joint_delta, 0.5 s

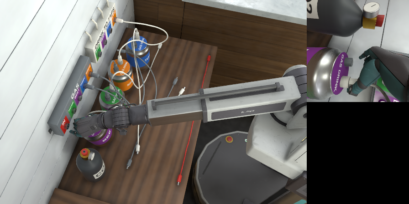R joints -36 81 175 -22 -22 -42, 744 444 968, 76 -23 -60, 27 96 -3, 59, tips 11 -6 122, 16 100 119, 7 36 87, -9 32 78, -19 33 71. Torso joints 709. Base. Camera 194 771 2155, 26 -42 -87, -85 -53 0

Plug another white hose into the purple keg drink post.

R499503498497507520482t530511499i500500500m500500500r500500500l500500500 B500500500
